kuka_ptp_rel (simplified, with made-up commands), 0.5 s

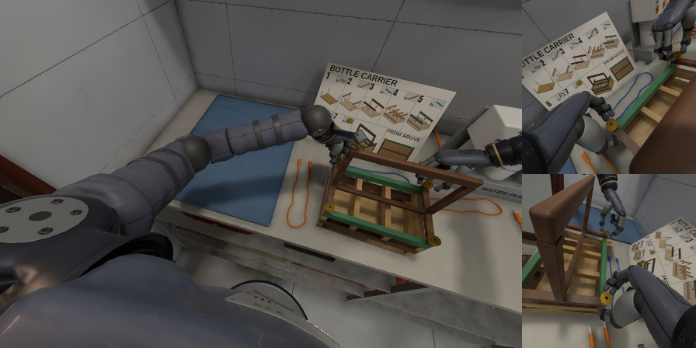R joints 70 32 -60 34 104 -91 -73, 614 -295 138, -26 6 -96, 25 97 0, 31, tips 15 24 124, 24 69 125, 6 70 126, -10 40 66, -21 39 60. L joints 55 19 -62 89 43 -64 46, 592 -28 139, -8 -26 -96, -95 32 0, 30, tips 14 -24 124, 24 -70 125, 6 -69 125, -10 -40 65, -21 -39 59. Torso joints 742. Base. Head 25 55. Camera 116 30 643, 52 24 -82, 42 -91 0

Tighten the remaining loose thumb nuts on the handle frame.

R: PTP_REL {A1 -0.05, A2 -0.15, A3 0.26, A4 -0.57, A5 0.26, A6 -0.07, A7 0.01}
R: GRIP(21.2)
R: SET_thumb({thumb_x -0.2, thumb_y 4.2, thumb_z 0.0})
R: SET_index({index_x -0.1, index_y -4.7, index_z 0.0})
R: SET_middle({middle_x 0.0, middle_y -6.7, middle_z 0.0})
L: PTP_REL {A1 -0.11, A2 0.15, A3 0.23, A4 -0.16, A5 0.83, A6 0.31, A7 -0.58}
L: GRIP(22.2)
L: SET_thumb({thumb_x 0.9, thumb_y -4.8, thumb_z -0.1})
L: SET_index({index_x 0.0, index_y 4.1, index_z 0.0})
L: SET_middle({middle_x 0.0, middle_y 3.3, middle_z 0.1})
L: SET_ring({ring_x 0.0, ring_y -0.9, ring_z 1.0})
L: SET_little({little_x 0.0, little_y 0.1, little_z 1.4})
